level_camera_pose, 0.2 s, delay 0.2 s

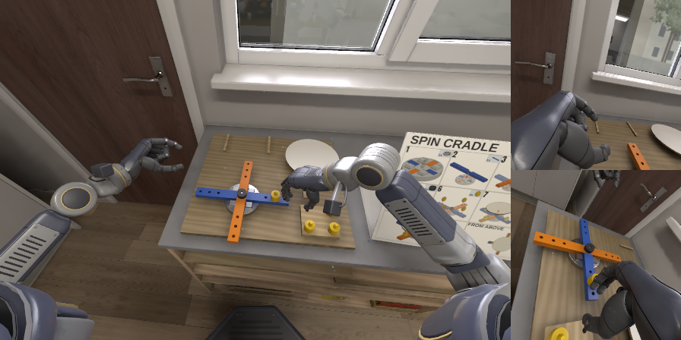R 118 483 297, 0 100 -1, -80 0 60, 40, tips 14 19 124, 23 74 125, 7 74 125, -10 40 66, -21 39 59. L -215 404 391, 77 53 36, 18 36 -92, 27, tips 15 -18 124, 15 -76 126, 6 -44 74, -10 -40 66, -22 -40 59. Base. Head 0 50. Camera 604, 0 76 65, 100 0 0
R529621324500600499420500560040t500500500i500500500m500500500r500500500l500500500 L446601348577553536518536408027t500500500i500500500m500500500r500500500l500500500 B500500500 E500500

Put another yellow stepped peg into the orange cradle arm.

R539627314500600500414500551040r500500499 Li500499500
